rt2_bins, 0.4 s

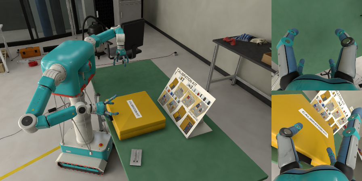R 431 -294 122, 81 51 -27, 53 -85 0, 95, tips 0 -55 123, 95 0 110, 0 54 123, -95 0 109. L 330 251 173, 0 -11 -99, -71 -70 8, 119, tips 0 66 123, 66 0 123, 0 -66 123, -66 0 123. Base. Camera 779 -1273 952, -17 81 -56, 98 20 -1

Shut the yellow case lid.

0 126 127 126 124 133 128 62 128 128 128 128 128 128 128 128 128 126 128 126 128 128 128 128 128 128 16 128 128 128 128 128 128 128 128 128 128 128 128 128 128 128
